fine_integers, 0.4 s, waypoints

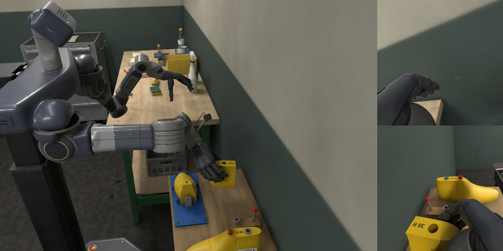R 580 -112 129, 69 -7 -72, -12 -99 -2, 44, tips 16 16 124, 22 74 125, 4 77 125, -12 77 121, -27 71 109. L 472 343 248, 33 -13 -93, -87 -43 -25, 96, tips 15 12 123, 21 -106 124, 4 -106 125, -13 -107 122, -28 -104 102. Base. Camera 365 -938 823, 9 86 -51, 99 -12 -2
57956,-11200,12924,28816,-1902,11722,4446,1597,1609,12419,2194,7445,12534,358,7664,12489,-1242,7660,12143,-2749,7135,10931,47194,34349,24756,-25368,16425,-5452,9600,1505,1197,12309,2110,-10564,12424,399,-10618,12530,-1255,-10691,12154,-2815,-10437,10222,0,0,0

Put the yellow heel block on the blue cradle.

55089,-15023,15231,31259,4070,10457,3017,1867,5632,11030,2074,4973,11829,458,6364,12189,-1262,7101,12063,-2741,7120,10930,47179,34400,24749,-25358,16410,-5448,9600,1501,1195,12310,2110,-10562,12425,399,-10616,12531,-1257,-10691,12154,-2816,-10435,10223,4,19,2
